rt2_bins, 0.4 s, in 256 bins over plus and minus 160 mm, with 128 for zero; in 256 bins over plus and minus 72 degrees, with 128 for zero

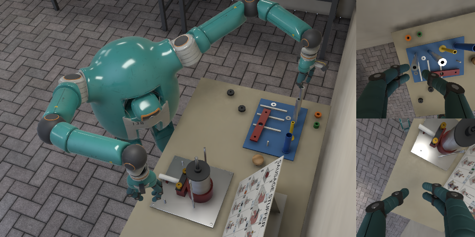R 545 -132 301, -1 0 -100, 27 96 0, 27, tips 0 -22 145, 12 22 147, -12 21 147. L 288 644 225, -2 3 -100, 49 -87 -3, 24, tips 0 21 146, 12 -20 147, -12 -20 146. Base. Camera 1216 -184 1463, -61 18 -77, 39 92 -10

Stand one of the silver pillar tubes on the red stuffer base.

0 128 128 128 128 128 128 200 128 128 128 128 128 128 128 128 128 127 127 98 129 127 128 222 128 125 128 128 132 128 128 132 128 128 128 128
